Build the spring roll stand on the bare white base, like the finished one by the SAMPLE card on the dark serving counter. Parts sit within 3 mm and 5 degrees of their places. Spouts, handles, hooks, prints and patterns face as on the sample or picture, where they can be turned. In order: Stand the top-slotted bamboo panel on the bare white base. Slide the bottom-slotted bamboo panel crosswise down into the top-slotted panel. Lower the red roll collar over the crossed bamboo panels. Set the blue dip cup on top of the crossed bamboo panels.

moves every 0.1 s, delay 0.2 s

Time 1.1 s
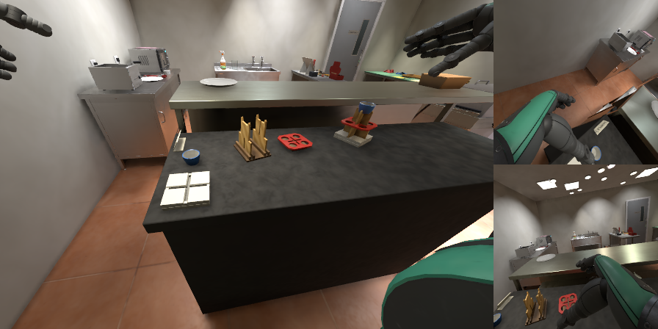C537 R586501342427559535517466592096t515488623i521606624m504606625r487607622l472604602e614563277 L418504324539559571592466478096t515512623i521394624m504394625r487393622l472396602e382518230 E480532

hold
B500498501
B499492502
B499484505
B499475508
B498467511
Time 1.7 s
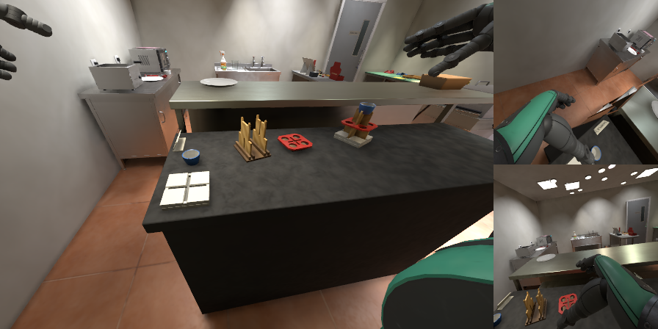C537 R586501342427559535517466592096t515488623i521606624m504606625r487607622l472604602e615563277 L418505324539559571591466478096t515512623i521394624m504394625r487393622l472396602e384518231 E480532

B497460512
B497455514
B498451516
B498447517
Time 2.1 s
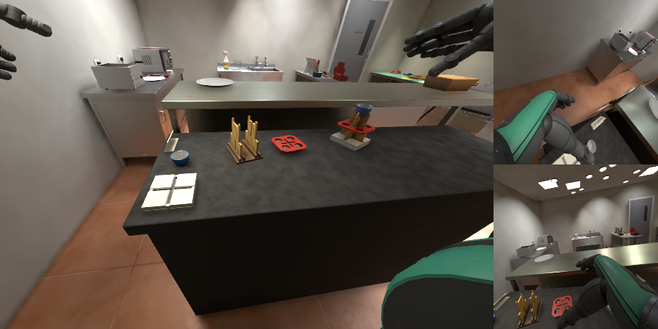C537 R586501342427559535517466592096t515488623i521606624m504606625r487607622l472604602e614563277 L418504324539559571592466478096t515512623i521394624m504394625r487393622l472396602e382518230 E480532

B497444517
B497443518
B497443518
B497445518
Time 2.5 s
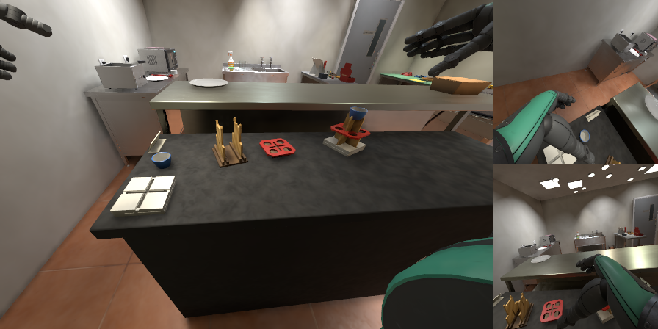C537 R586501342427559535517466593096t515488623i521606624m504606625r487607622l472604602e614563277 L418504324539559571592466478096t515512623i521394624m504394625r487393622l472396602e382518230 E480532

B497448516
B497453515
B498458513
B498464512
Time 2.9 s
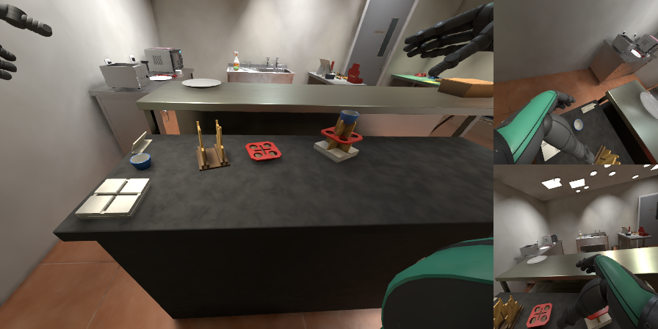C537 R586502342427559535517466593096t515488623i521606624m504606625r487607622l472604602e613563277 L418504324538559571592466478096t515512623i521394624m504394625r487393622l472396602e382518230 E480532

L498500499 B498470509
B498478507
B499487504
hold
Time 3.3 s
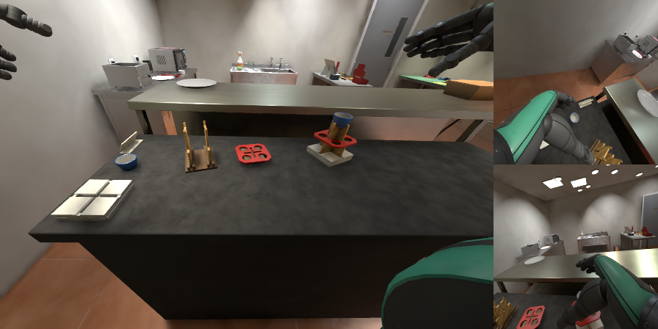C537 R586502342427559535517466593096t515488623i521606624m504606625r487607622l472604602e613563276 L418504324538559571592466479096t515512623i521394624m504394625r487393622l472396602e382518230 E480532

hold
R496498499
hold
hold
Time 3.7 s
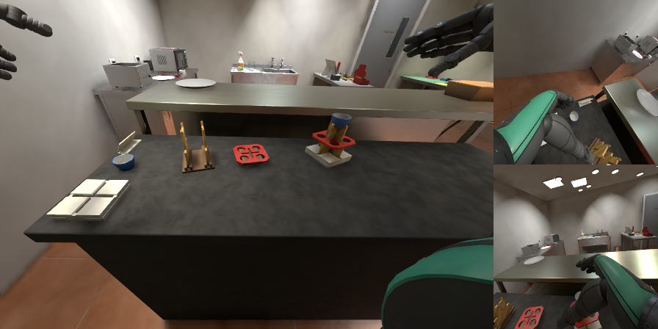C537 R586501343427559535517466593096t515488623i521606624m504606625r487607622l472604602e614563277 L418504324539559571592466479096t515512623i521394624m504394625r487393622l472396602e383518230 E480532

hold
hold
hold
hold
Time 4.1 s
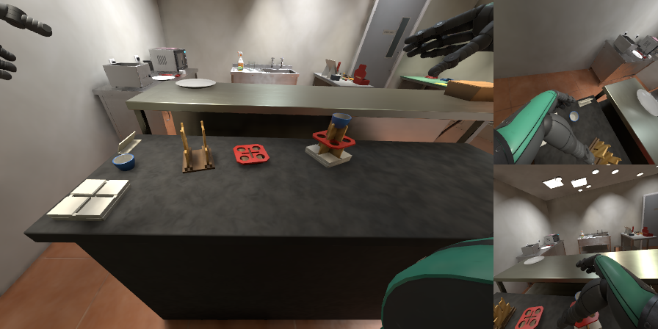C537 R586501342427559535517466592096t515488623i521606624m504606625r487607622l472604602e613563277 L418504324538559571592466478096t515512623i521394624m504394625r487393622l472396602e382518230 E480532

hold
Li501500500r500513502l500503502
Li502500500m501500500r501546492l502524507
Li502500500m502500500r502561468l506556494
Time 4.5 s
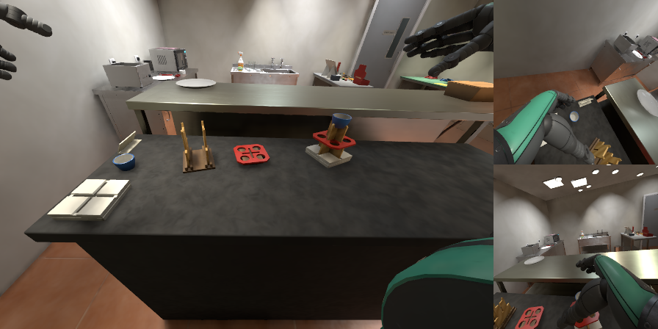C537 R586501342427559535517466592096t515488623i521606624m504606625r487607622l472604602e614563277 L418504324539559571592466478096t515512623i521394624m504394625r487396622l472396603e382518230 E480532

Lr502549450l507561465
Lr502521458l504537454
Ll501509465
Ll500500488
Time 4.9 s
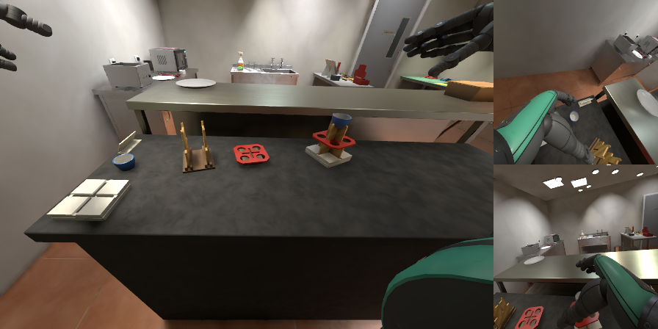C537 R586501342427559535517466592096t515488623i521606624m504606625r487607622l472604602e614563277 L418504324539559571592466478096t515512623i523394624m506394625r490460576l479462575e382518230 E480532

Lt500499500i500503501m500501500r500500494l501499495
L506504502500499501500t500494501i500510501m500507500
L513509506499497502500t500489501i500514501m500512500
L525517512498494504500t500485501i501512500m500512500
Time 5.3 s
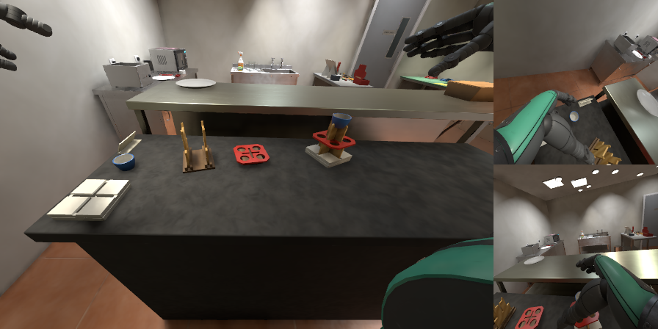C537 R586501342427559535517466592096t515488623i521606624m504606625r487607622l472604602e614563277 L419505325538559571592466479096t515510623i523399625m506396625r490460567l479461560e382518231 E480532

L534524518498492506500t500487500i501511500m500512500
L541529521497490507500t500488500i500511500m500512500
L544531522497490507500t500487500i500511500m500512500e528484537
L546531522497490507500t500487500i500511500m501512500e535474534
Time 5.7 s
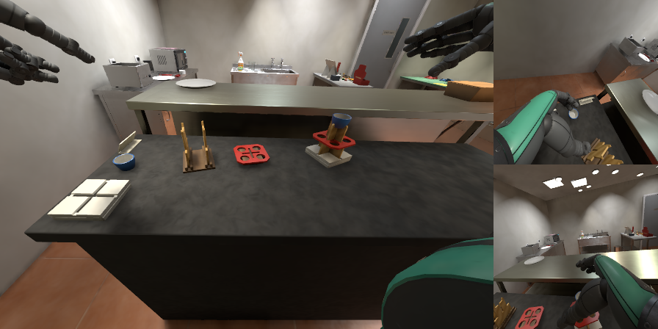C537 R586501342427559535517466592096t515488623i521606624m504606625r487607622l472604602e614563277 L431514331526564572596473489065t515494624i524415626m506412625r490460566l479461560e388516242 E480532

L545532522498490508500t500489500i500512500m501512500e541469531
L545532521497489508500t500491500i500511500m500512500e549467530
L545532522497489507500t500492500i500506500m500505500e557469529
L545531522497490507500t500497500i500503500m500505500e565474528
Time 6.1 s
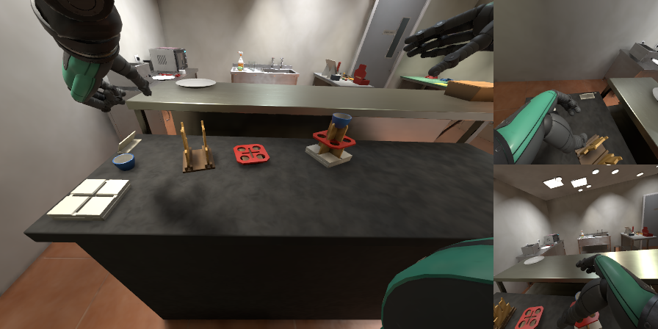C537 R586501342427559535517466592096t515488623i521606624m504606625r487607622l472604602e614563277 L446526339511568573598482502039t515481624i524428626m507426625r490460566l479461560e400508252 E480532

L544532522497490507500t500497500e567489529
L543530521497490507500t500497499i500503499m500503499e564508531
L541529520498491507500t499500500i500501500m500501500e556529533
L534524516498493505500t500499500e544535527
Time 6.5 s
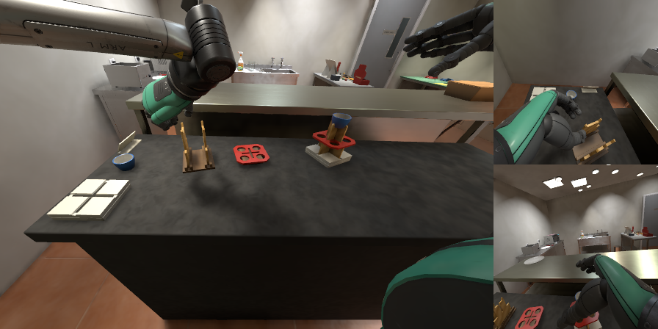C537 R586501342427559535517466592096t515488623i521606624m504606625r487607622l472604602e614563277 L465540349491571569598493520027t515475624i524433625m507432625r490460566l479461560e431499267 E480532

L524519511499495504500i500499500e533531519
L513510506499497502500e520519510
L505504502
hold
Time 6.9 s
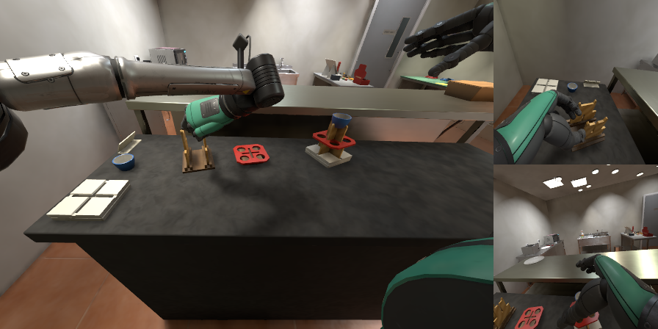C537 R586502343427559535517466593096t515488623i521606624m504606625r487607622l472604602e614563276 L475548354481572567596500528026t515474624i524433625m507432625r490460566l479461560e446511275 E480532

hold
hold
hold
hold
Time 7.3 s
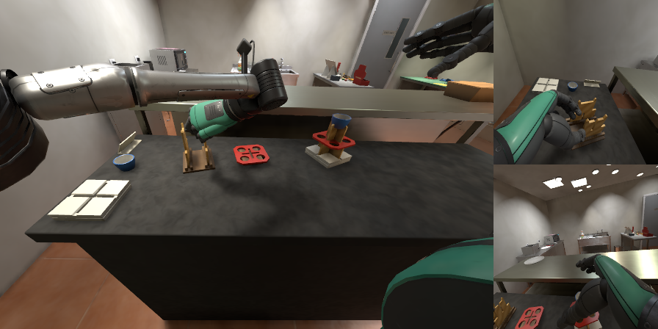C537 R586502343427559535517466593096t515488623i521606624m504606625r487607622l472604602e614563277 L476548354481572567596500528026t515474624i524433625m507432625r490460566l479461560e446512276 E480532

hold
L496507504t500495500i500504500m500505500
L492515509e497512504
L490522515i500504500m500505500e497520506
Re500501500 L491523518t500497499i500501500m500502499e499525507
L493519517t500499500i500501500m500501500e501525506
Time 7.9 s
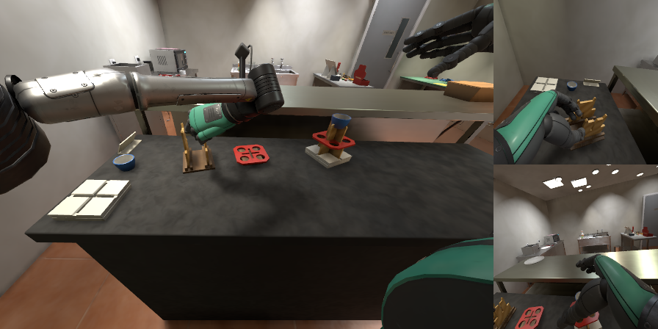C537 R586501343427559535517466592096t515488623i521606624m504606625r487607622l472604602e614563277 L474552356481572567596500528018t515470624i524436625m507437625r490460566l479461560e445516277 E480532

L495514513t500497499m500502499
L498507507t501494499i499503499m500504499r500499498l500500498
Lt500500501i500501500m500499500r500499500l500500499
Lt500499500i500501500m499500500
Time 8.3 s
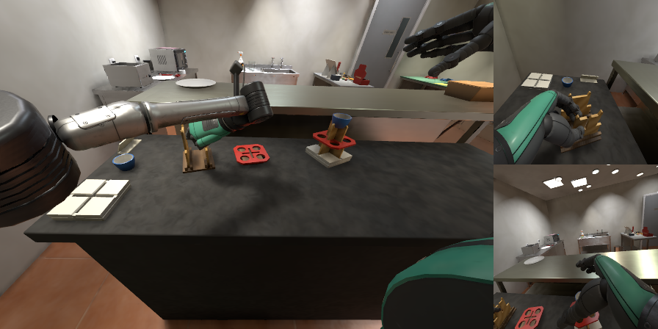C537 R586501342427559535517466593096t515488623i521606624m504606625r487607622l472604602e614563277 L471559362481572566596500528014t515467624i524438625m507439625r490460566l479461560e446523279 E480532

Lt499501501m500501501r500500501l500500501
Lt500496500i500504500m500504500
Lm500504500
Lt500496500i500504500m500505500
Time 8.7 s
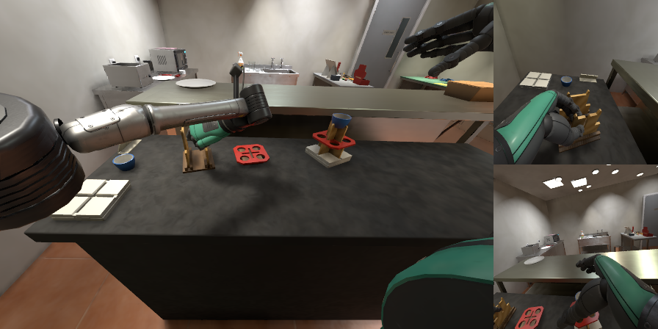C537 R586501342427559535517466592096t515488623i521606624m504606625r487607622l472604602e614563277 L471560363481572567596500528011t515466624i524439625m506440625r490460566l479461559e446523279 E480532

Lt500496500i500504500m500504500
Lt500501500i500504500m500499500
Li500505500
Lt500495498i500501499m500503499
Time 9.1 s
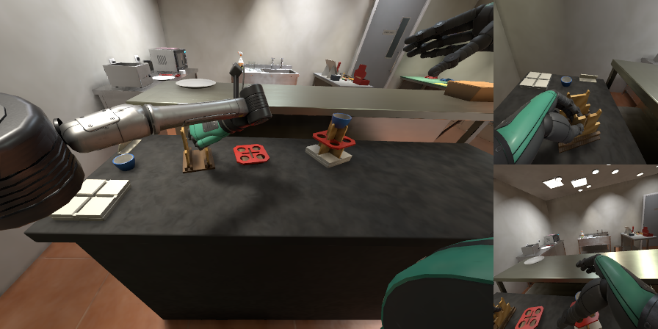C537 R586501342427559535517466592096t515488623i521606624m504606625r487607622l472604602e614563277 L471559363481572567596500528004t515463625i524443625m506444626r490460566l478461559e446523279 E480532

Lt501489497i499501499m500506499r500500498l501500498
Lt501485495i499503498m500507497r500500497
Lt501487496m499506497l501500497
Lt501489496i499505498r500500497
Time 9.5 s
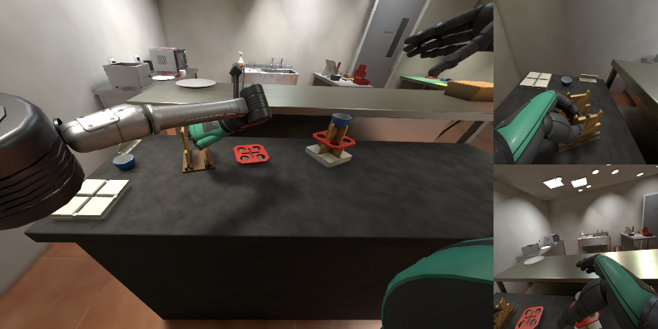C537 R586501342427559535517466592096t515488623i521606624m504606625r487607622l472604602e614563277 L471560363481572567596500528002t515462624i524444625m507445626r490460565l479461558e446523279 E480532

Lr500500497l501500498
Ll500500498
Lr500500497l500500498
hold
L500495499r500499497l500499498
L500485499
L500476491500501500500
